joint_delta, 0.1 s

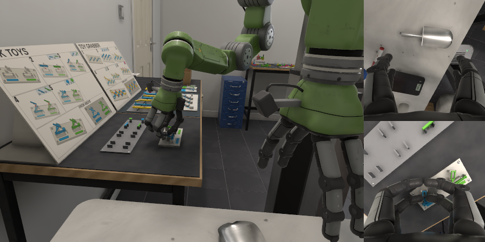R joints -38 -19 74 46 123 126 -48, 436 16 826, 13 -17 -98, -76 -64 1, 1, tips 18 -10 130, 18 7 130, -18 10 130, -18 -10 131. L joints 50 -43 91 69 111 159 151, 290 443 917, 0 0 -100, 0 -100 0, 126, tips 18 74 147, 18 -74 147, -18 -74 147, -18 74 147. Torso joints 688. Base. Camera 514 687 1108, -19 -92 -34, -98 19 4

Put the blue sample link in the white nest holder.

R500500500500500500500516t500494501i500509500m500507500r500495500 B500500500
